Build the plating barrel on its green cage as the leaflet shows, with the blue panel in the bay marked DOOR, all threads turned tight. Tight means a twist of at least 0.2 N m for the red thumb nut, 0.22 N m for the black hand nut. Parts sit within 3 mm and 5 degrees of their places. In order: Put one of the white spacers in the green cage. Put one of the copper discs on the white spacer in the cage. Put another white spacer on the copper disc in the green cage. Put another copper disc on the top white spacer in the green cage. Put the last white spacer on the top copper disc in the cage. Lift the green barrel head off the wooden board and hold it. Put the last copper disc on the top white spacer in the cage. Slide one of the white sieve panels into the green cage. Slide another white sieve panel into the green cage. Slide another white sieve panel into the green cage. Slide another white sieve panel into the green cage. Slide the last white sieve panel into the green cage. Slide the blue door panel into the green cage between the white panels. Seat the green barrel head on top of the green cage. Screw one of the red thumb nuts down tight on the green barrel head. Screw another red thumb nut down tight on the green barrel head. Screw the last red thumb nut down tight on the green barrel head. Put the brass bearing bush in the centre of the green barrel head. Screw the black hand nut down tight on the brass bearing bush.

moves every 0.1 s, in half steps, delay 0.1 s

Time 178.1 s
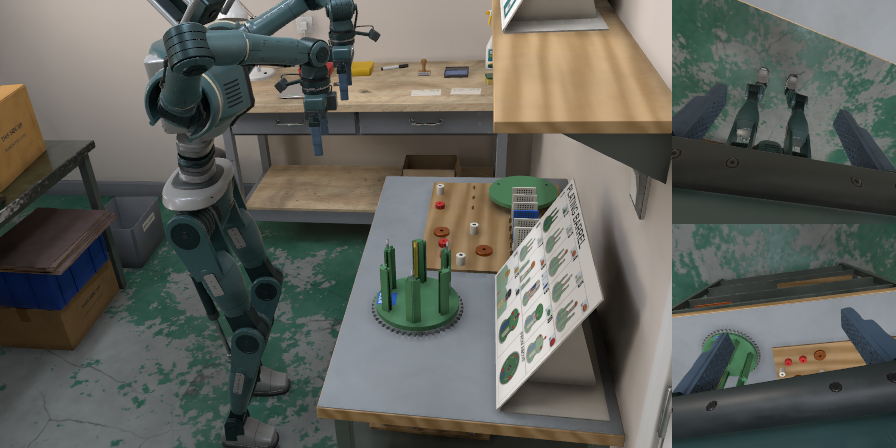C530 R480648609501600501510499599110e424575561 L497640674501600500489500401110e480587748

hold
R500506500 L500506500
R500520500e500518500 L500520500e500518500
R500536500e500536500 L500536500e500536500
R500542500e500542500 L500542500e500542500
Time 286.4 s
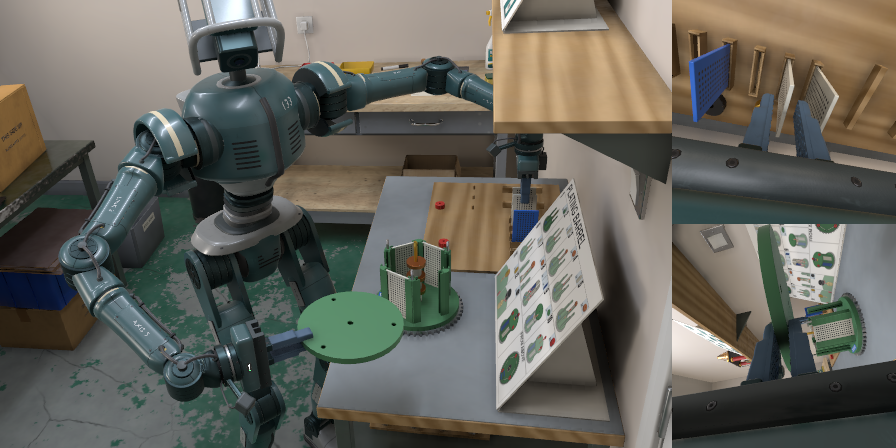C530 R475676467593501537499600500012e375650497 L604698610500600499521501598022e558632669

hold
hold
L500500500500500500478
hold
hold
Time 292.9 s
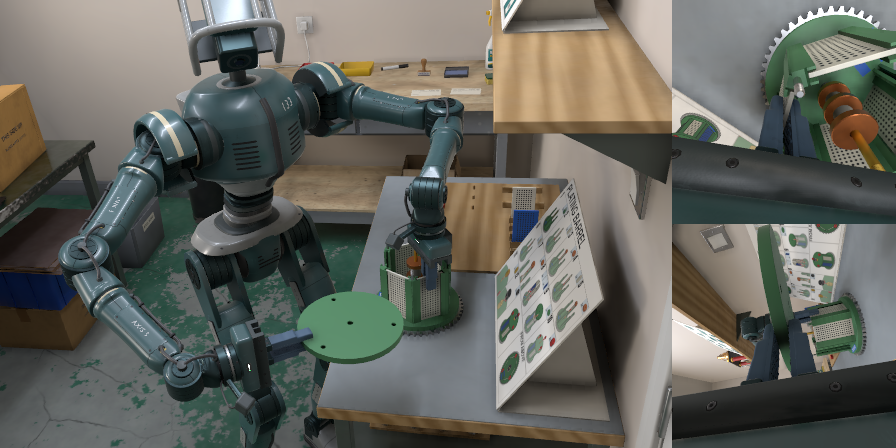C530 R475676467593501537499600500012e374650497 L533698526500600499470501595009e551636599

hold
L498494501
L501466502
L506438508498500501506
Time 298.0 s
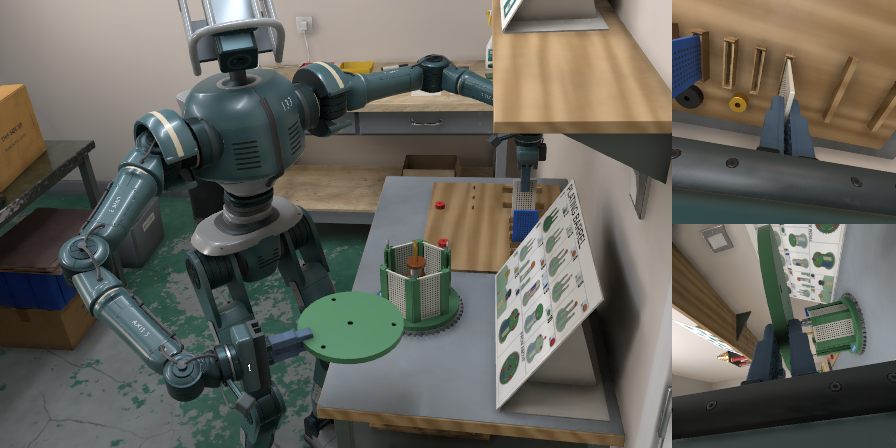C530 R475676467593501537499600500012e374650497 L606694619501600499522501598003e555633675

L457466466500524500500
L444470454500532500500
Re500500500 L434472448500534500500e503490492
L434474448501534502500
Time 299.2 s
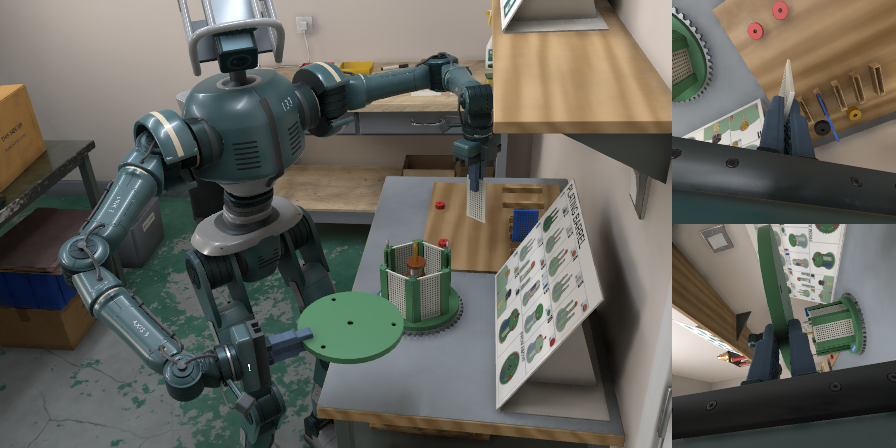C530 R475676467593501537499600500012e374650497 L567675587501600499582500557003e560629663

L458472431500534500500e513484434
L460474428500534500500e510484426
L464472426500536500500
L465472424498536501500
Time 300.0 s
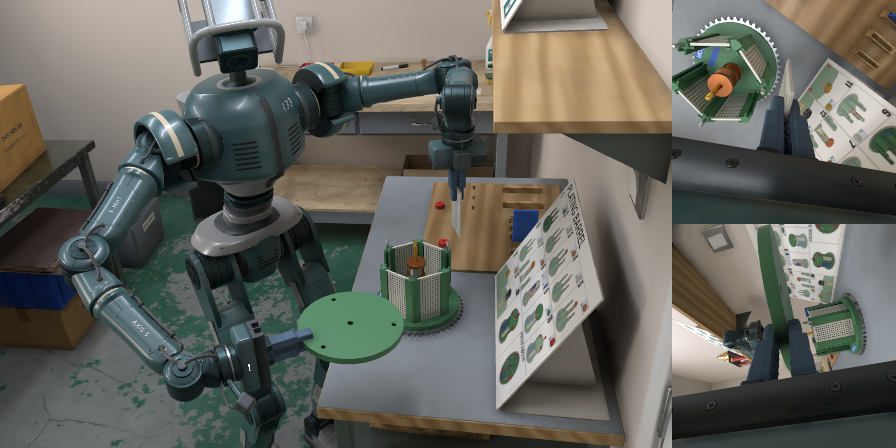C530 R475676467593501537499600500012e374650497 L551663554500600500600500506003e562622630

L476484445497534499500
L481492456497532499500
L483508460500522500500
L484524461500510500500
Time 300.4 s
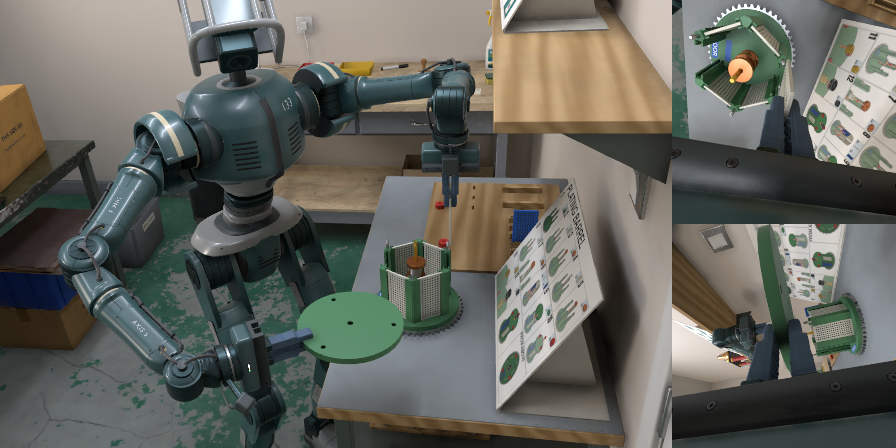C530 R475676467593501537499600500012e374650497 L546660543500600499598500481003e559620617

L490520476
L497506493
hold
hold
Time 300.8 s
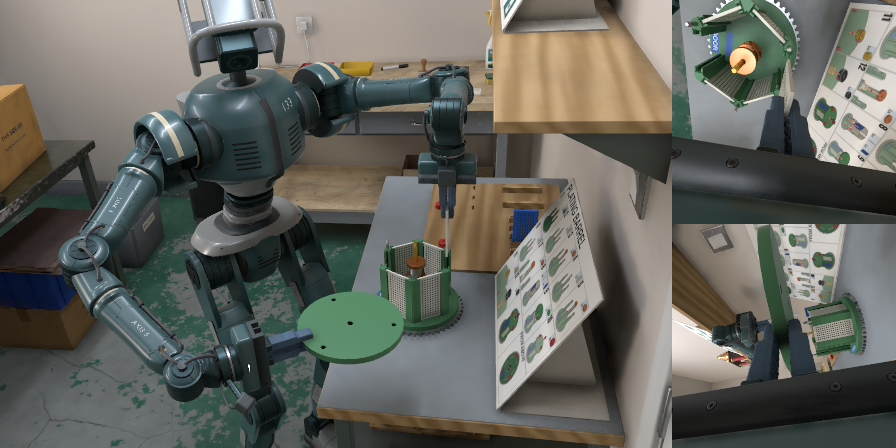C530 R475676467593501537499600500012e374650497 L544663538500600499598500479003e557621612

L498520501
L499538503
L500538504
L501526502
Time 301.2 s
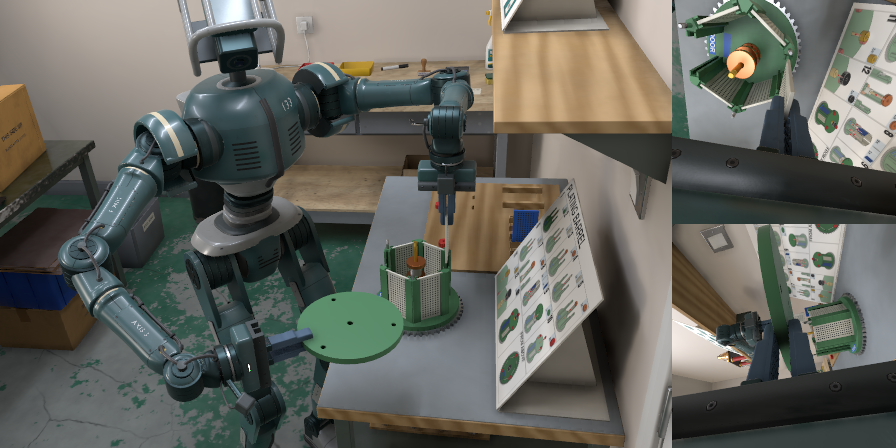C530 R475676467593501537499600500012e374650497 L544669539500600500598500479003e558624612

L500520500
L500518500
hold
hold
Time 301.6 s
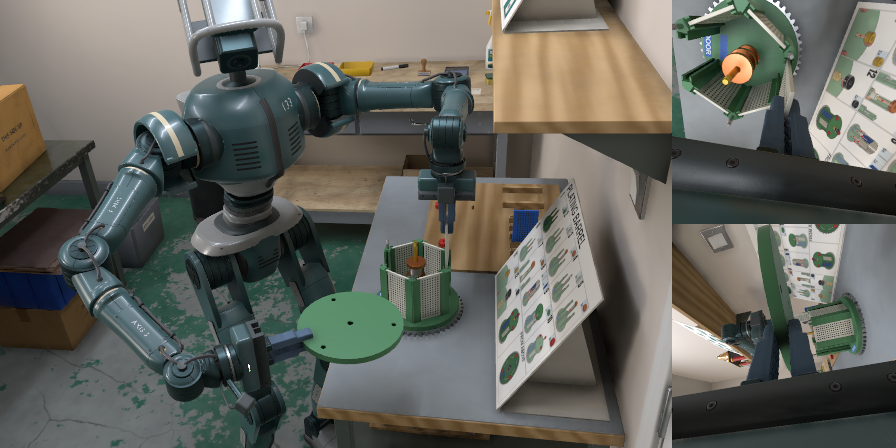C530 R475676467593501537499600500012e374650497 L544673539500600500598500479003e558625612

hold
hold
L500530500
L500560500e502522499
Re501504502 L500576500e501526502
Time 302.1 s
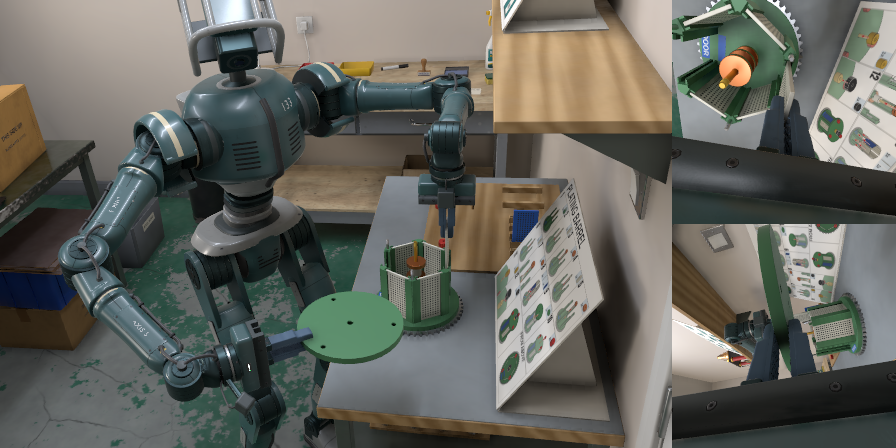C530 R475676467593501537499600500012e374650497 L544677539500600500598500479003e558627613

L500576500
L498570501
L500556500
L500542500
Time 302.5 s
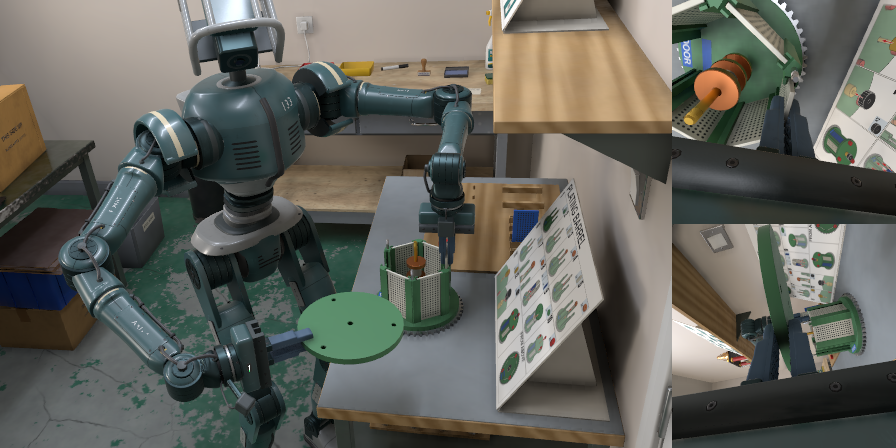C530 R475676467593501537499600500012e374650498 L544693539500600500598500479003e558633613

L500524500
L500512500
hold
hold
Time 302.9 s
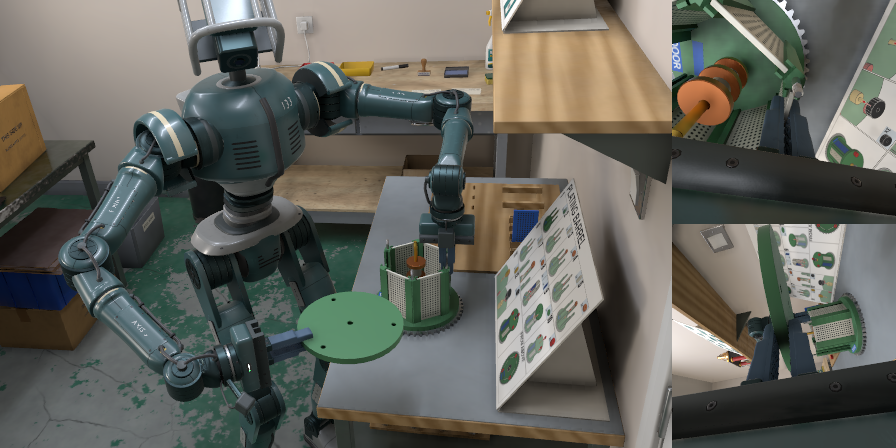C530 R475676467593501537499600500012e374650498 L544698539500600499598500479003e558636612

L500500500501500502513
hold
L498500501500500500500
hold
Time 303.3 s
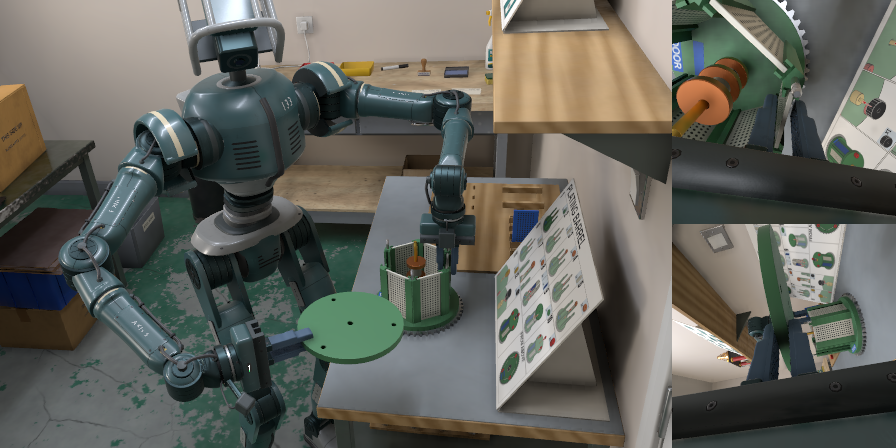C530 R475676467593501537499600500012e374650498 L544698539499600500598501479016e558636612

L500482500
L502452499
L503426503500502500506
L506412508500508500500
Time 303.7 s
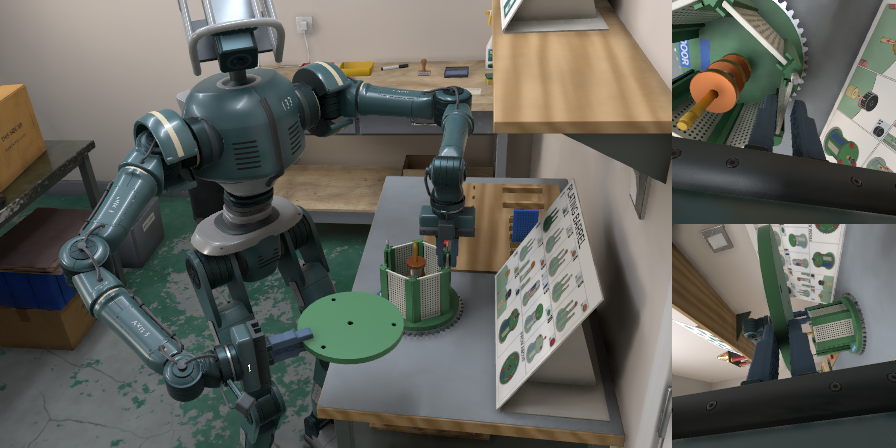C530 R475676467593501537499600500012e374650498 L544691539500600500598500479016e558634612

L515424515500514500500
L525458522500522500500
L531488528500528500500
L532502530500532500500
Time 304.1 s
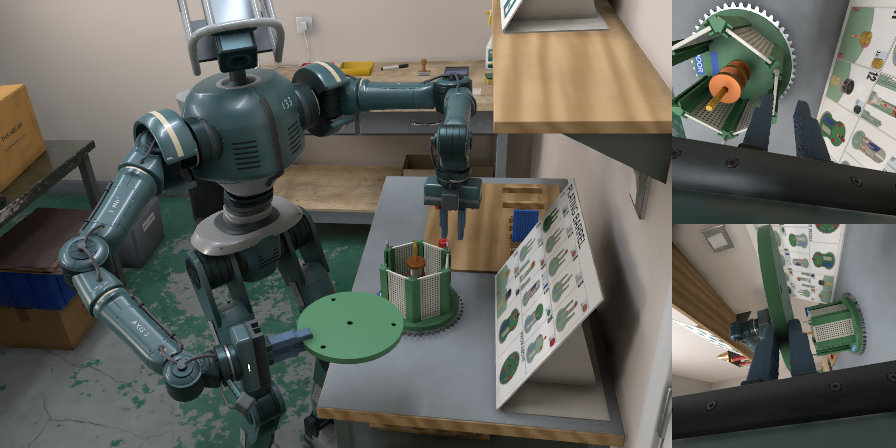C530 R475676467593501537499600500012e374650498 L548678542500600499594500466022e560628616

L536506534500534500500
L540508537500536500500
L543510540500536500500
L543510540500534500500
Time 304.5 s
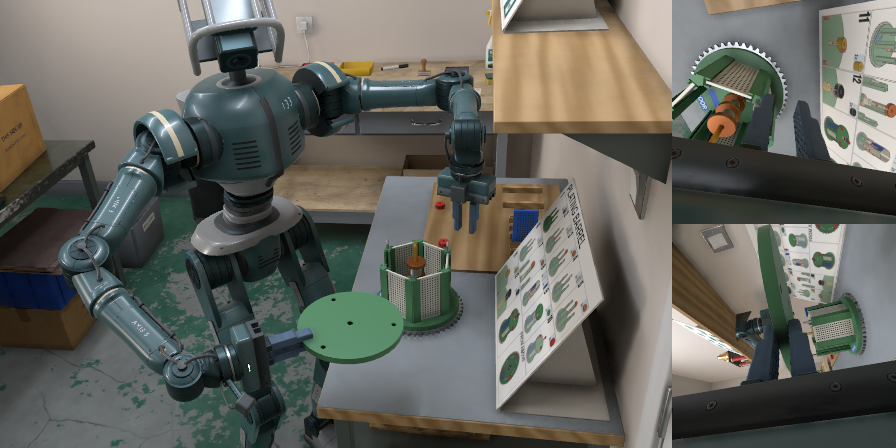C530 R475676467593501537499600500012e374650498 L557679550500600499582500442022e562629624

L544508542500534500500
L543508540500534500500
L543508540502536499500
L545510539502536499500
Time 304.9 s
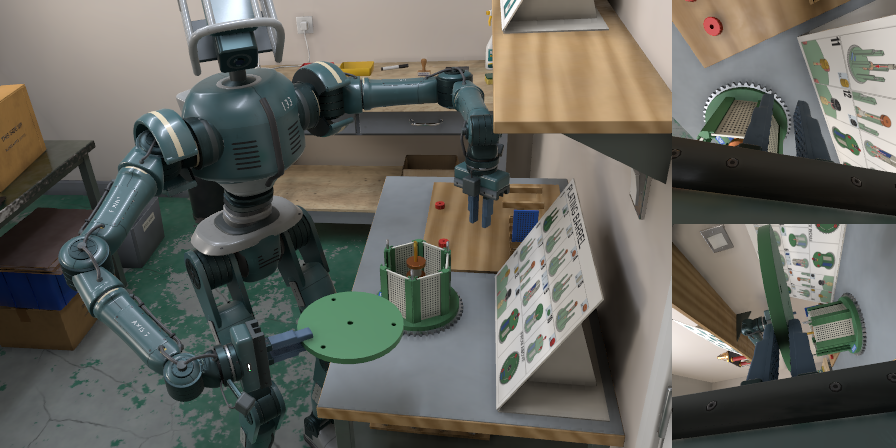C530 R475676467593501537499600500012e374650498 L566681559500600499564499423022e563630634

L546510541500534500500
L544510542500534500500
L543508540500534500500e502496534
L543508540500536500500
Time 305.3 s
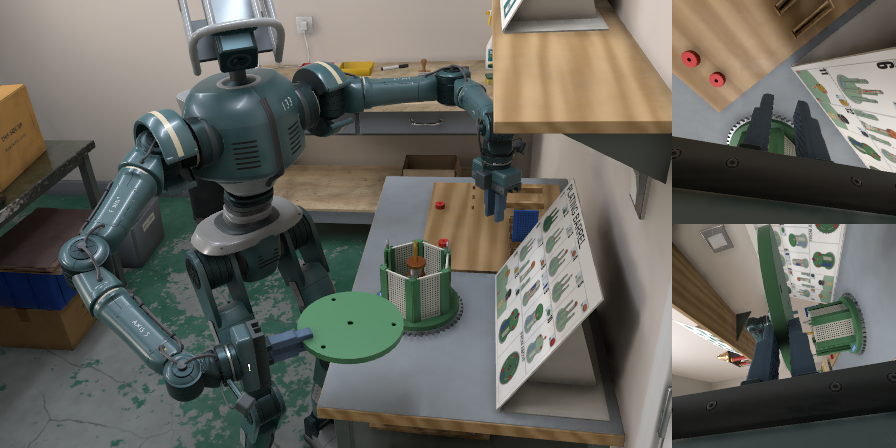C530 R475676467593501537499600500012e374650498 L576684568500600499541500409022e563631642

L543508540500536500500
L543510540500534500500
L545508539499534498500
L543508540499536498500
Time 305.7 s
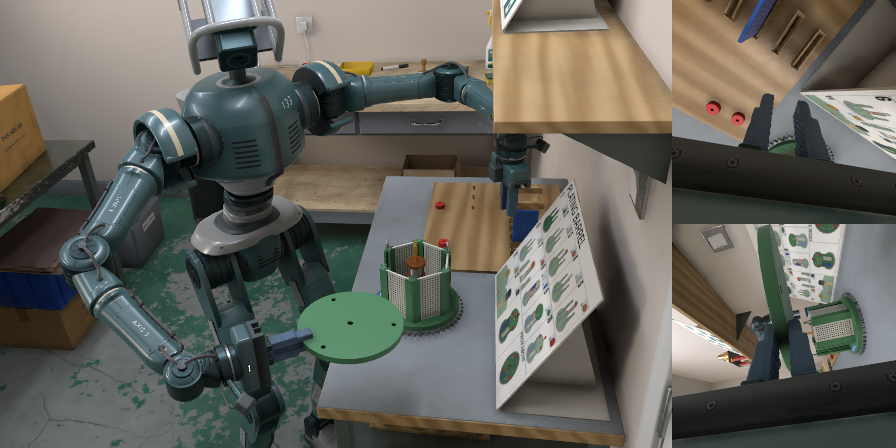C530 R475676467593501537499600500012e375650498 L586686577500600499515499401022e563631648

L543508540500536500500
L546510541500534500500
L540508537500532500500
L533506532500528500500
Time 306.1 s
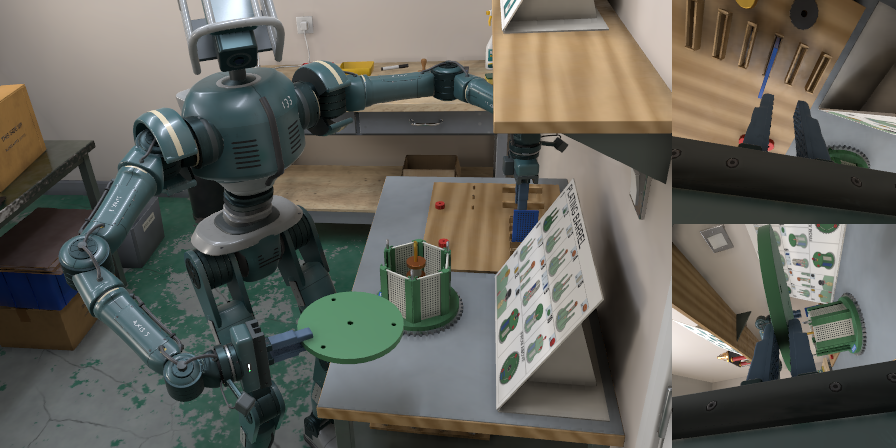C530 R475676467593501537499600500012e375650498 L596688586500600499488499401022e562632654

L522504521500518500500
L510502509
hold
hold
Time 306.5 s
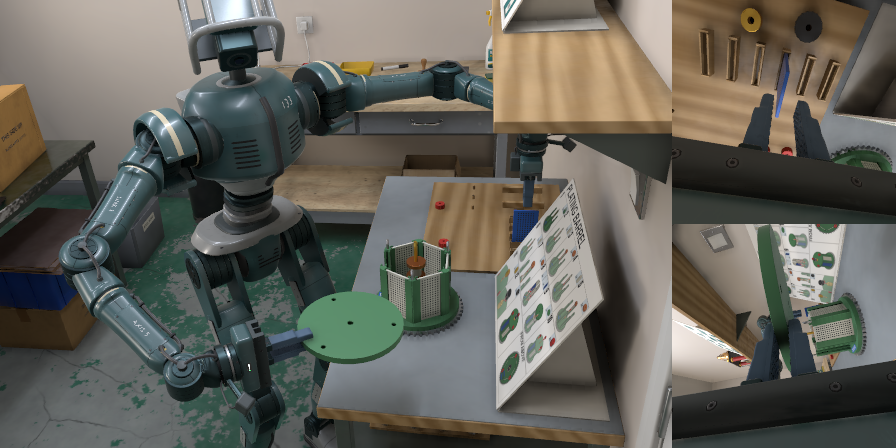C530 R475676467593501537499600500012e375650498 L600688590500600499478499403022e562632655

hold
L499526503
L498552505
L500560504
L501550502
